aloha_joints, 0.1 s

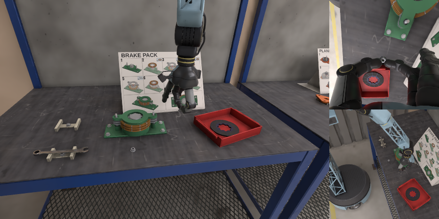R joints 55 70 15 84 -29 30 -32, 580 -514 109, 0 0 -100, 99 14 0, 6, tips 0 -18 158, 30 101 174, 0 11 160, -30 106 172. Torso joints 891. Base. Camera -1 -283 447, 84 -24 -49, -25 -97 4
[0.960, 1.214, 0.264, 1.470, -0.501, 0.526, -0.558, 0.04, 0.000, -0.018, 0.158, 0.030, 0.101, 0.174, 0.000, 0.011, 0.160, -0.030, 0.106, 0.172, 0.891, 0.000, 0.000, 0.000]

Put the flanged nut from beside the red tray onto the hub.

[0.893, 1.193, 0.264, 1.536, -0.537, 0.486, -0.520, 0.00, 0.000, -0.014, 0.156, 0.030, 0.100, 0.174, 0.000, 0.005, 0.157, -0.030, 0.105, 0.172, 0.891, 0.000, 0.000, 0.000]
